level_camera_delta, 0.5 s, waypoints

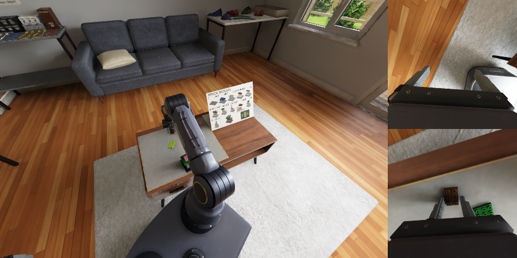R -171 793 637, 0 100 0, 97 0 24, 38. L -625 647 -108, 0 100 0, 66 0 75, 110. Base. Head -49 50. Camera 1244, 0 77 64, 100 0 0

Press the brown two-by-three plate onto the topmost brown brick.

R500499500500500500462 L500500500 B500500500
